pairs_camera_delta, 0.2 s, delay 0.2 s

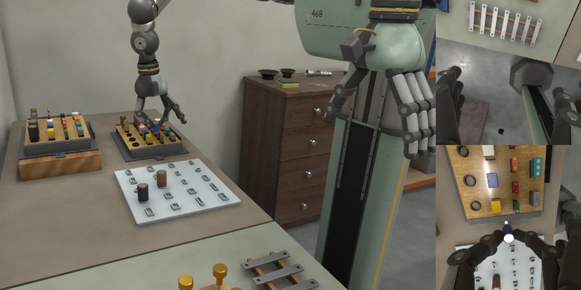R -184 -67 1059, 6 91 41, 91 -22 36, 10, tips 0 -15 144, 23 82 143, 0 13 146, -23 79 145. L 223 -25 519, -3 93 36, -55 -32 77, 126, tips 0 76 145, 23 -74 147, 0 -74 147, -23 -74 147. Base. Camera 433, 3 -93 -37

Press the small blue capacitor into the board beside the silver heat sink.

R: position x=-76 y=-20 z=+61 rotation rx=+0.1 ry=-0.2 rz=+0.4 grip=-10 thumb thumb_x=+0 thumb_y=+27 thumb_z=-14 index index_x=+0 index_y=-3 index_z=+1 middle middle_x=+0 middle_y=-42 middle_z=-29 ring ring_x=+0 ring_y=-1 ring_z=+0 | L: position x=+0 y=+0 z=+0 | base forward=+0 left=+0 turn_left=+0.0
